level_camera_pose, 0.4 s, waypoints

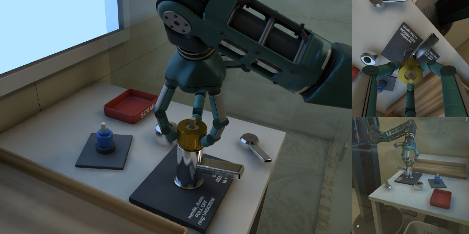R 39 305 468, 0 100 0, -28 0 -96, 49, tips 0 -33 152, 29 17 152, -28 16 153. Base. Camera 434, 2 51 86, 100 -4 0
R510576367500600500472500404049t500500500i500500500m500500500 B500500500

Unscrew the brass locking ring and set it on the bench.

R510575367500600500518500402029t500545472i449471456m550471455
